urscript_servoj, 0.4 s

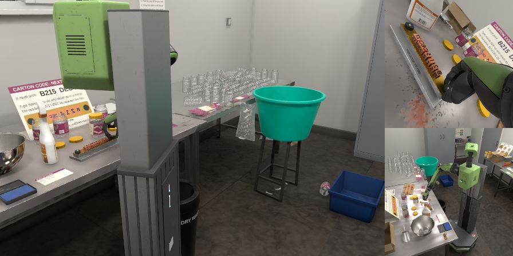R joints -48 65 88 2 52, 279 -504 46, 10 -13 -99, 98 16 8, 21, tips 15 28 125, 24 65 126, 7 65 126, -10 40 66. Torso joints 790. Base. Camera -456 881 614, 21 -92 -33, -97 -23 -1
servoj([-0.8342, 1.1261, 1.5414, 0.0264, 0.9159])
rq_move(198)
set_thumb([0.015, 0.028, 0.125])
set_index([0.024, 0.065, 0.126])
set_middle([0.007, 0.065, 0.126])
set_ring([-0.010, 0.040, 0.066])
set_torso([0.790])
set_base([0.000, 0.000, 0.0000])

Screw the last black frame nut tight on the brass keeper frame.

servoj([-0.7817, 1.0632, 1.7078, -0.5239, 1.4574])
rq_move(249)
set_thumb([0.018, 0.047, 0.119])
set_index([0.023, 0.055, 0.124])
set_middle([0.006, 0.056, 0.122])
set_ring([-0.010, 0.040, 0.063])
set_base([0.000, 0.000, 0.0002])
